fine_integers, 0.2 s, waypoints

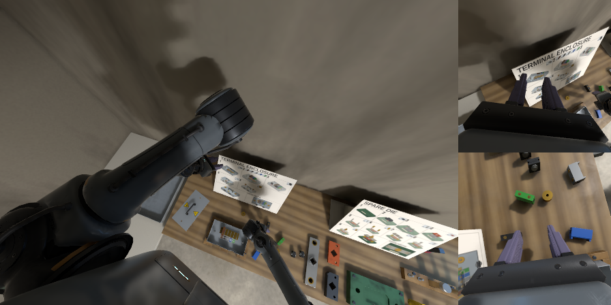R 272 -163 59, 11 -49 -87, -98 -22 0, 51. L 395 230 337, 61 -25 -75, -36 -93 1, 32. Base. Camera 210 35 1018, 35 24 -90, 57 -82 0
27199,-16319,5944,21541,-17213,5720,5088,39485,23046,33656,27668,-5117,10410,3201,0,0,0

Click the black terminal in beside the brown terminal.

31868,-15076,5852,21587,-17191,5877,5988,39625,23115,33730,27648,-5131,10427,3201,8,14,-3
